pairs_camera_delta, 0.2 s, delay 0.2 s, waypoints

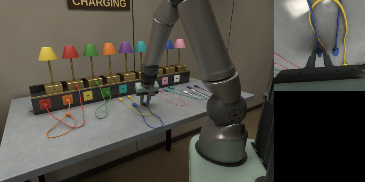R 42 58 949, -8 73 68, -97 10 -22, 23. Base. Camera 377, -3 -95 -32

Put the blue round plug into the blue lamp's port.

position x=+0 y=+0 z=+0 grip=-23 | base forward=+0 left=+0 turn_left=+0.0
